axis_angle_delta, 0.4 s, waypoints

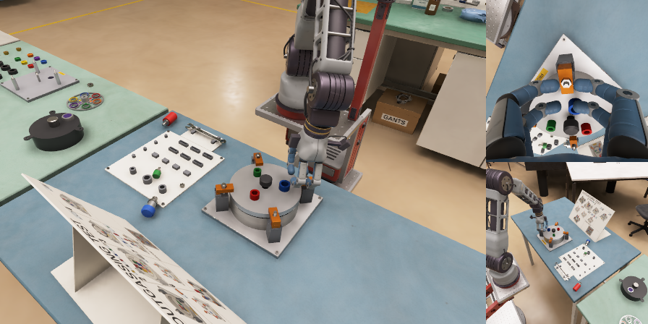R 687 226 89, 8 -10 -99, 75 66 -1, 19, tips 19 -17 130, 18 17 130, -18 16 130, -18 -17 130. Base. Camera 1277 475 665, -62 -45 -64, -60 80 2

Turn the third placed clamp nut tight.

position: 0.7 1.5 0.0; rotation: 0.00 0.00 1.00 50.6; gripper: 1.0; thumb: 0.0 0.5 0.0; index: 0.0 -0.4 0.0; middle: 0.0 -0.3 0.0; ring: 0.0 0.4 0.0
base: 0.0 0.1 0.0
